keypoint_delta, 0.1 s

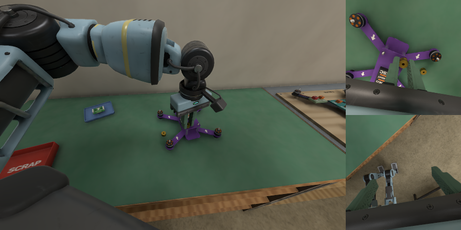R 394 170 20, 0 100 0, 95 0 -33, 110. L 52 298 270, 0 100 0, -89 0 -46, 17. Base. Head 19 44. Camera 376, 0 69 72, 100 0 0

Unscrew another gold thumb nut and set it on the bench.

R500500500 L501501500513500490483500510 B500500500
